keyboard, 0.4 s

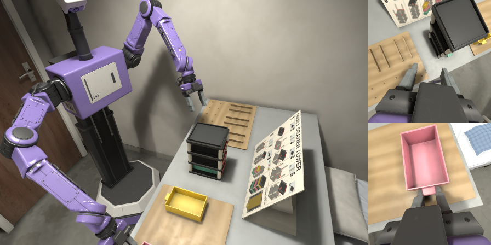R -228 791 294, 50 82 -26, -46 0 -89, 31. L 28 583 867, 27 88 -40, -83 0 -56, 60. Base. Camera 821, -4 62 79, 100 7 0

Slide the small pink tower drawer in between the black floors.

R> r34 w56 q1 x31
